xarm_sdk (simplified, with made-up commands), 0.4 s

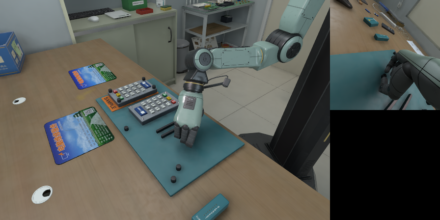R 537 242 17, 0 0 -100, 41 91 0, 7, tips 23 38 129, 24 75 130, 8 53 90, -13 48 80. Base. Camera 656 705 522, -6 -78 -62, -100 9 -2
arm.set_servo_cartesian([537.0, 241.5, 16.9, 180.0, 0.3, 156.0])
arm.set_gripper_position(48)
arm.move_thumb(22.6, 38.2, 128.7)
arm.move_index(24.0, 74.8, 130.1)
arm.move_middle(8.3, 52.8, 90.0)
arm.move_ring(-13.3, 48.5, 79.7)
base.move(0.0, 0.0, 0.0)

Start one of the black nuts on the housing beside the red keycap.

arm.set_servo_cartesian([537.0, 241.6, 16.9, 180.0, 0.3, 156.0])
arm.set_gripper_position(2)
arm.move_thumb(22.4, 44.1, 128.7)
arm.move_index(24.9, 66.6, 131.1)
arm.move_middle(8.3, 52.8, 90.1)
arm.move_ring(-13.3, 48.5, 79.6)
